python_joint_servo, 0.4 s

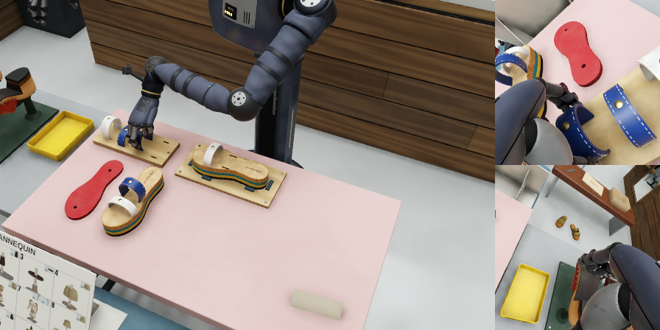R joints 3 110 11 116 95 -61 32, 469 -391 1204, 0 0 -100, 100 0 0, 96, tips 15 -12 123, 21 106 124, 4 106 125, -13 107 122, -28 104 102. L joints 55 -4 -88 86 17 -98 98, 468 -119 871, 1 0 -100, -98 -21 -1, 61, tips 15 -10 125, 23 -86 125, 6 -86 125, -9 -40 59, -19 -35 60. Torso joints 756. Base. Camera 1164 813 1919, -55 -41 -73, -60 80 1
right.servo_j([0.056, 1.911, 0.190, 2.023, 1.656, -1.071, 0.564])
right.gripper.move(0.096)
right.move_thumb(0.015, -0.012, 0.123)
right.move_index(0.021, 0.106, 0.124)
right.move_middle(0.004, 0.106, 0.125)
right.move_ring(-0.013, 0.107, 0.122)
right.move_little(-0.028, 0.104, 0.102)
left.servo_j([0.954, -0.064, -1.533, 1.505, 0.304, -1.708, 1.705])
left.gripper.move(0.061)
left.move_thumb(0.015, -0.010, 0.125)
left.move_index(0.023, -0.086, 0.125)
left.move_middle(0.006, -0.086, 0.125)
left.move_ring(-0.009, -0.040, 0.059)
left.move_little(-0.019, -0.035, 0.060)
torso.move(0.756)
base.move(0.000, 0.000, 0.000)

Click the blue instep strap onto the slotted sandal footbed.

right.servo_j([0.052, 1.915, 0.193, 2.025, 1.657, -1.069, 0.568])
left.servo_j([1.036, 0.026, -1.529, 1.685, 0.395, -1.795, 1.738])
left.gripper.move(0.047)
left.move_thumb(0.020, -0.062, 0.106)
left.move_index(0.021, -0.057, 0.120)
left.move_middle(0.005, -0.058, 0.117)
left.move_ring(-0.010, -0.040, 0.058)
left.move_little(-0.018, -0.035, 0.061)
